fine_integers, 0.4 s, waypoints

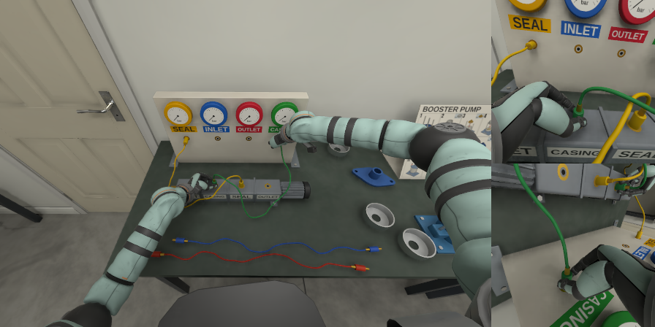R 632 -202 153, 73 -35 -59, 3 88 -48, 3, tips 19 29 104, 13 51 106, 5 38 52. L 509 62 75, 18 -75 -64, -97 -23 0, 3, tips 16 -29 104, 13 -52 106, 5 -37 53. Base. Head -6 47. Camera 91 -9 657, 65 -7 -75, -10 -99 0
63150,-20167,15296,-2181,22626,-5965,289,1921,2894,10366,1322,5117,10638,526,3770,5249,50904,6179,7514,19197,-15157,9018,275,1559,-2916,10354,1286,-5160,10558,526,-3742,5287,0,0,0,-1044,8178

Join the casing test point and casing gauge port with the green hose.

62574,-19905,15496,-2135,22638,-5999,673,1946,2619,10316,1256,5382,10606,519,3721,5317,50925,6378,7914,19213,-15152,9024,692,1550,-2602,10299,1268,-5477,10495,506,-3793,5375,25,-28,7,-1040,8173
